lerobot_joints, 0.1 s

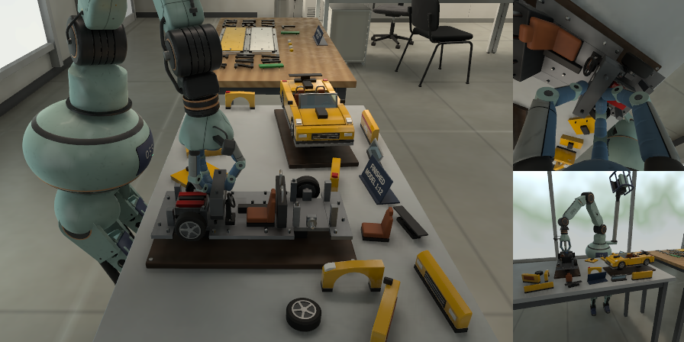R joints 54 28 103 15 44 115, 300 -394 129, 7 2 -100, -100 -2 -7, 17, tips 0 -26 147, 7 9 142, -8 9 142. Torso joints 278. Base. Camera 396 -1085 550, -2 87 -49, 100 2 0
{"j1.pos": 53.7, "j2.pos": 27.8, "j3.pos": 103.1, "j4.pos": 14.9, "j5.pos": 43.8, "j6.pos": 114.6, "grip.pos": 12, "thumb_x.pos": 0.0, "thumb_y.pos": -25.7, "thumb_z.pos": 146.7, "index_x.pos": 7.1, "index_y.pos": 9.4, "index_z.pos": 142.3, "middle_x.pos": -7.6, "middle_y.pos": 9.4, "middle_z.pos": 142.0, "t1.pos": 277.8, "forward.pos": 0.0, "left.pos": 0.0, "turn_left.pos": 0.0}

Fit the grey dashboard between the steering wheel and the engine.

{"j1.pos": 53.6, "j2.pos": 28.5, "j3.pos": 103.4, "j4.pos": 15.2, "j5.pos": 42.7, "j6.pos": 114.3, "grip.pos": 1, "thumb_x.pos": 0.0, "thumb_y.pos": -6.2, "thumb_z.pos": 138.5, "index_x.pos": 2.0, "index_y.pos": -4.3, "index_z.pos": 136.3, "middle_x.pos": -2.5, "middle_y.pos": -3.2, "middle_z.pos": 136.1, "t1.pos": 277.9, "forward.pos": 0.0, "left.pos": -0.1, "turn_left.pos": 0.0}
